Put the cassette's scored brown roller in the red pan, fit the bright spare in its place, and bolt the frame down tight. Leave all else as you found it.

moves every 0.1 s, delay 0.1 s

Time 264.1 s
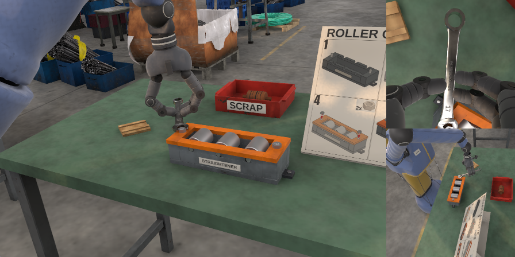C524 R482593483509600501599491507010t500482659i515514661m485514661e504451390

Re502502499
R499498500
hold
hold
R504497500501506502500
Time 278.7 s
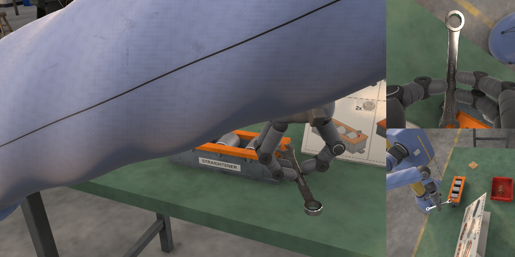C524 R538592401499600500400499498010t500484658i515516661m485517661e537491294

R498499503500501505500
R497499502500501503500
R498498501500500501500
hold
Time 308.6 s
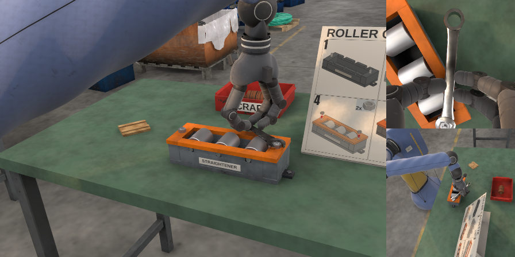C524 R525591451495600505587502550010t500482660i515514661m485514660e516488340

Ri500501500
hold
hold
R506497506501502499500
R507497506501503499500
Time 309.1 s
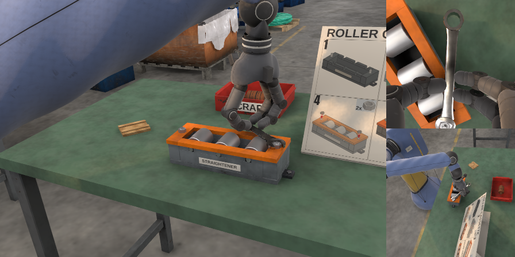C524 R525591451495600505587502549010t500482660i515515660m485514660e516488340

R508496506500504499500
R508496506500504499500
Rm500501500
R506497505501501500500m500502501
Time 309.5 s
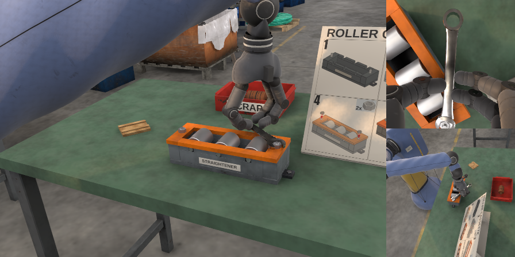C524 R526591452495600505590502544009t500481660i515515660m485512659e516488341

hold
hold
R503497503501501499500t500517486i500504501m500505501
R502498501501502498500
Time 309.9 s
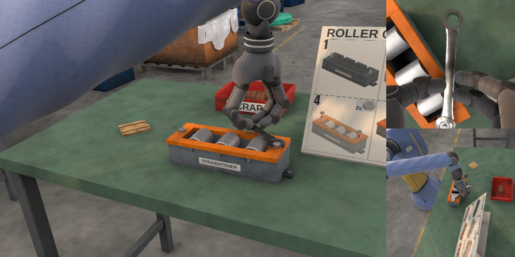C524 R526591452495600505590502544010t500482660i515515660m485514660e516489340

R502499500501502498500i500503500m500504500
R502499501501501498500t500515488
R502499501501501498500
R502499501501501498500t500513490
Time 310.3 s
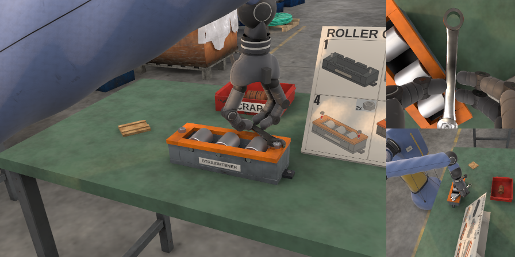C524 R525592452497600506590500543013t500483658i515518661m485518660e517489339

Rt500512490
R502498501t500511491
Rt500510492
Rt500510493
Rt500506497i500495499m500496500
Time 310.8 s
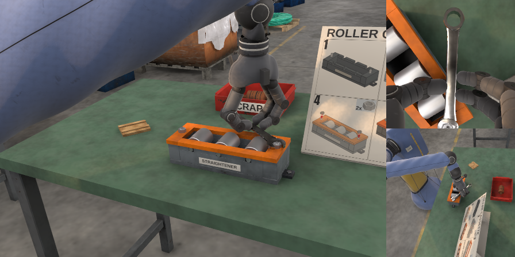C524 R525592452499600507591498542013t500483657i515518661m485518660e517489338

R501498501500500500500t500501500m500495500
R500498500t500500501i500495500m500495500e499498500
R499498499i500495500m500501500
R497497498t500501500i500495500m500501500
R497498499500499500500t500502499i500499499m500498499
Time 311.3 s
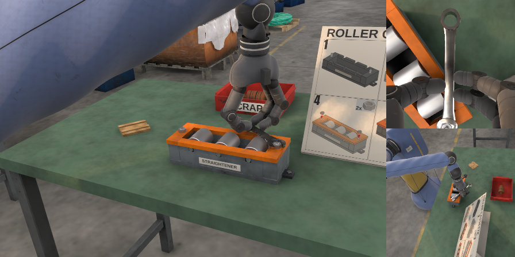C524 R526592452499600507591498542011t500481659i515513660m485515660e517488338

Rt500505497i500497497m500495498
Rt500508496i500495496m500494497
Rt500508495i500494496m500493497
Rt500509495
hold
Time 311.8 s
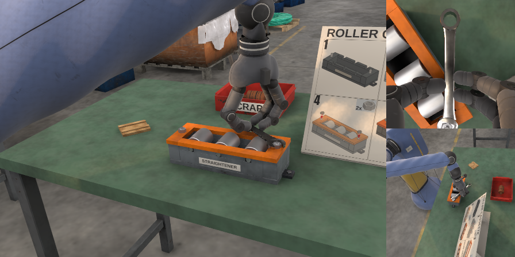C524 R525592451499600507590498543011t500481659i515513660m485515660e517488338

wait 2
R498497499
R498497499500499500500
R498497499500498500500
R498497500
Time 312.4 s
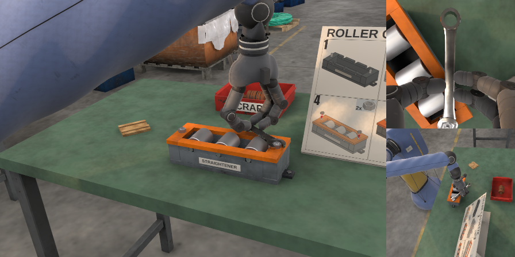C524 R525591451498600507589498545011t500481659i515514660m485515660e516487337

R497496503
R496495506
R496495508
R496495509
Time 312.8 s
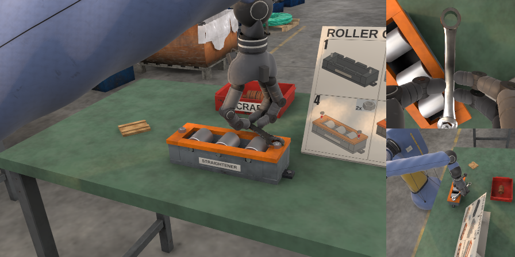C524 R524590453498600507589499545011t500481659i515514660m485515661e516487339

R496493509499500499500
R495490509497499499500
R492488513496496499500e484482528
R487488519495491498500e477474536
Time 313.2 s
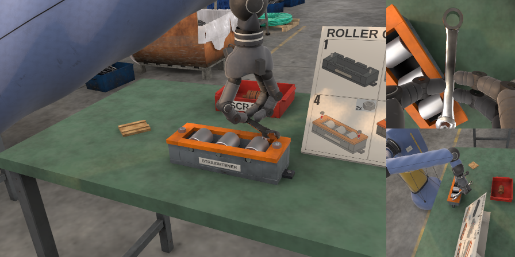C524 R523588457499600504588499547010t500481659i515514660m485514660e514485344

R480489529497484498500e476479541
R475494536499478499500e480490541
R472498540500474499500e481496542
R470498543500472500500e479497544
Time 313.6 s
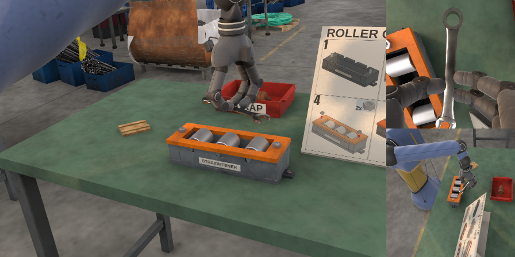C524 R515585469500600500573500568010t500481659i515514660m485514660e505477359

R468497545500472500500e476497545
R468497545501472500500e473497545
R468497544501472499500
R469497544501472499500
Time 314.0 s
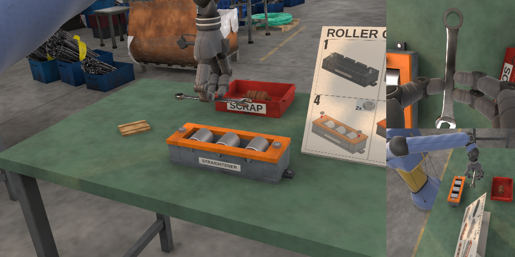C524 R503585488500600500540501592010t500481659i515514660m485514660e495474378

R468498545501471500500
R468501544500471500500
R469503543500472500500
R469505544501472499500
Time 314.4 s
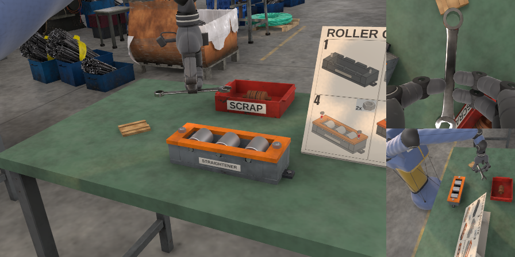C524 R490586508500600499498501600010t500481659i515514660m485514660e482474396

R469509544501471499500
R469512543501471500500
R470514542501472500500e468525541
R471515542501472499500e469533541
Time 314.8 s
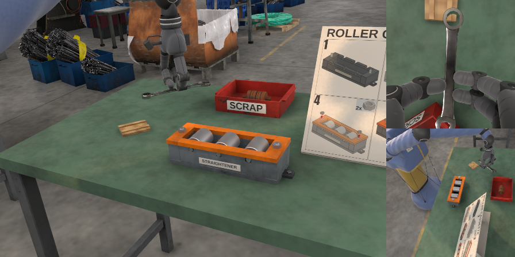C524 R478590526500600499457500591010t500481659i515514660m485514660e467478414

R470516542501472499500e466538542
R471517540501474499500
R476518533501479499500
R481519526501485499500e472533528
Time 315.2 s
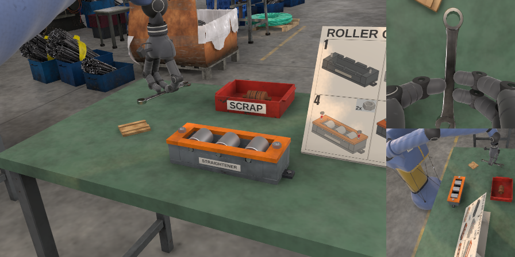C524 R466598544500600500426500567010t500481659i515514660m485514660e453491431

R488519516501493500500e485532520
R494517508
R498513502
R499509500
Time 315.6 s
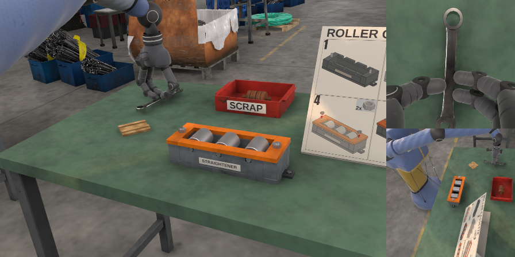C524 R462606551500600500420500560010t500481659i515514660m485514660e445501439

R499506499
R499505499
hold
hold
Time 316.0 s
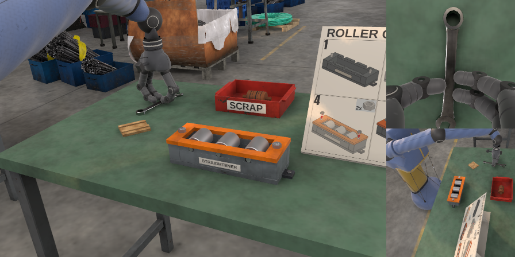C524 R462609551500600500420500560010t500481659i515514660m485514660e446503439

Rt500506497i500495498m500495498
Rt500502499i500498499m500498499
R499499499t500499500i500501500m500501500
Rt500498500i500502500m500502500
R499498499t500496500i500504500m500504500
R499496499t500492500i500509500m500509500
R499492498i500510500m500510500
R499487498m500507500
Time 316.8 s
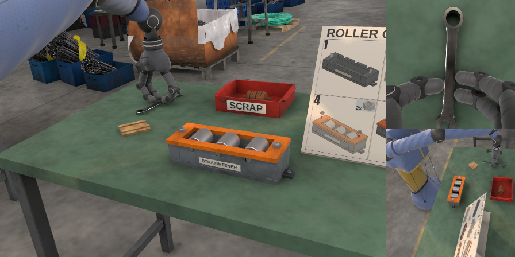C524 R462609551500600500420500560019t500477659i515518660m485518660e446503439

R499479495
R497471491
R495464484
R493460478
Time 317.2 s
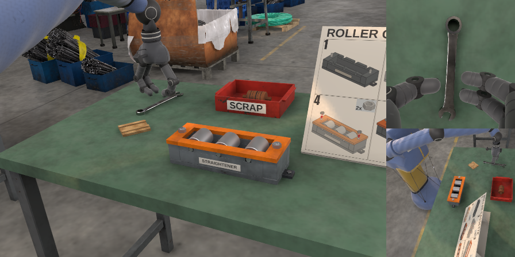C524 R462601549500600501420500560030t500473659i515525660m485525660e446497437

R493458474
R492461473
R492465476e505473483
R493470480
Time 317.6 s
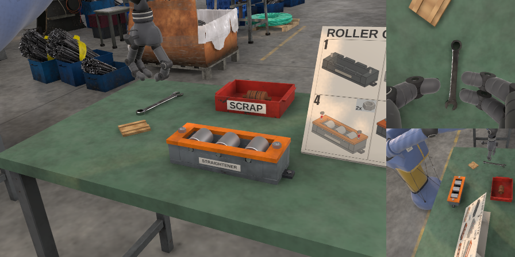C524 R459585540501600501420500560031t500472659i515526660m485525660e453483426

R495478485
R497486490
hold
R498498498
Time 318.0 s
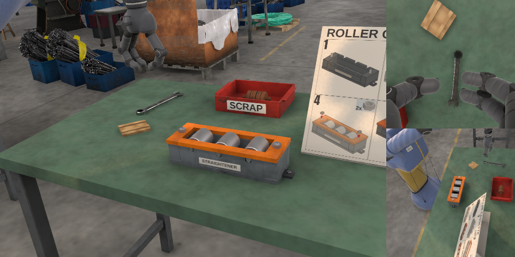C524 R457575533500600501420500560031t500472659i515526660m485525660e455474420

hold
hold
hold
hold
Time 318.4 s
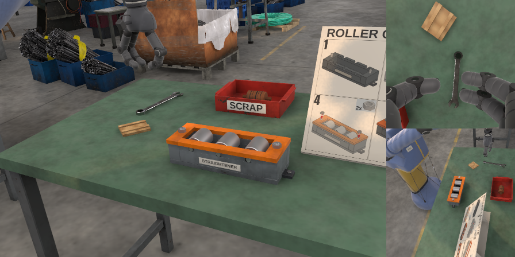C524 R456575533500600500420500560031t500472659i515526660m485525660e454474420

hold
hold
hold
hold
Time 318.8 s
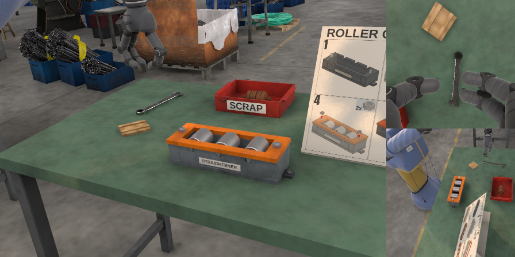C524 R457575533500600500420500560031t500472659i515526660m485525660e454474420

hold
hold
hold
hold
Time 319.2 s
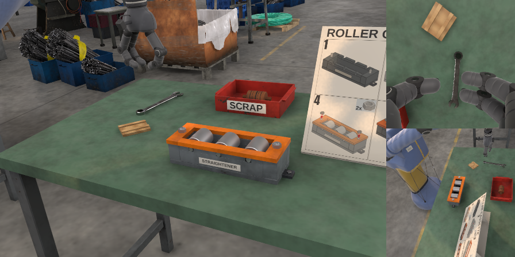C524 R457575533500600500420500560031t500472659i515526660m485525660e454474420

done
